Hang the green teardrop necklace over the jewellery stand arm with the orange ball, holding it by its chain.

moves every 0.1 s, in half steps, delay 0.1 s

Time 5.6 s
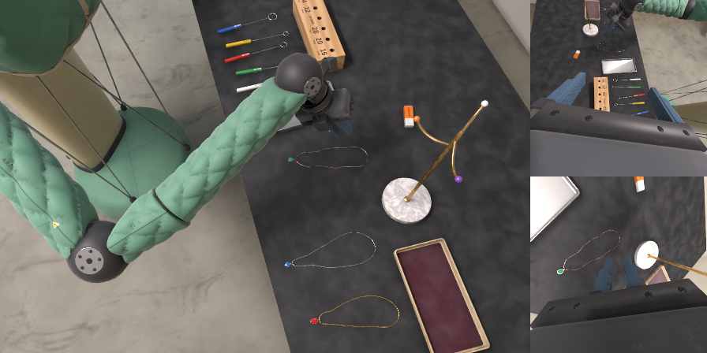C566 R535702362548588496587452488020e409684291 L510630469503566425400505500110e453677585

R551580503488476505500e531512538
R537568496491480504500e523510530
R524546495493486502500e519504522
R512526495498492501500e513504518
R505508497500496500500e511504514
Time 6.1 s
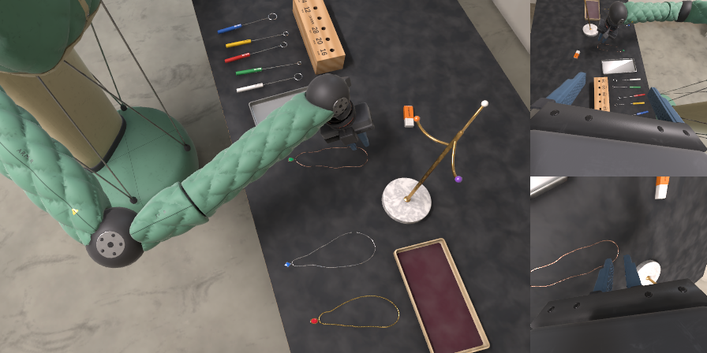C566 R546719363544590496589456509020e415685298 L510630469503566425400505500110e453678585

hold
hold
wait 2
R496496499
R494494498
R494494498
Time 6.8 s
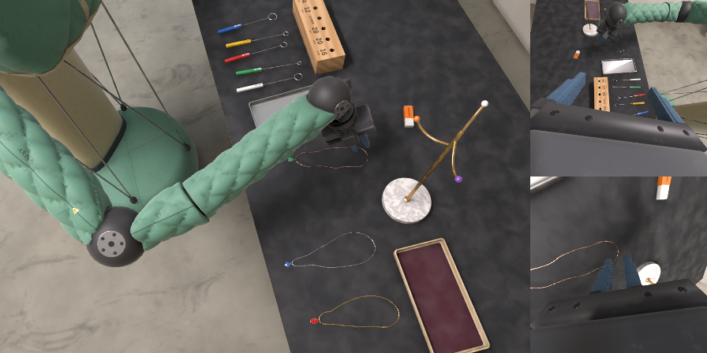C566 R547720363544590497589456510020e416685298 L510630469503566425400505500110e453678584

hold
hold
R504506499501502511500
R511516499502502523500
R518522501503502532500
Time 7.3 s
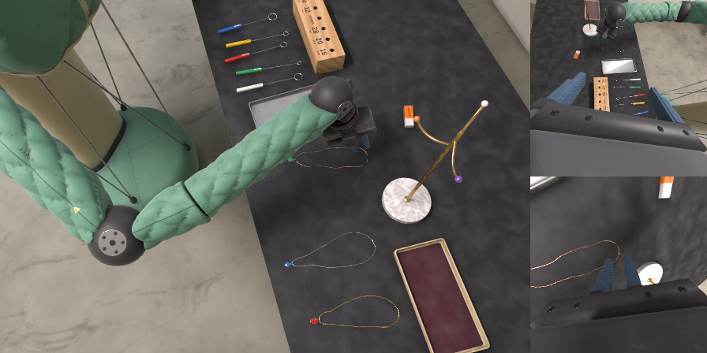C566 R547721363540592497591460509020e416685299 L510630469503566425400505500110e453678585

R519526499504504537500
R516530501503504540500
R513528500503502538500
R506524500503502532500
R502516499502502523500
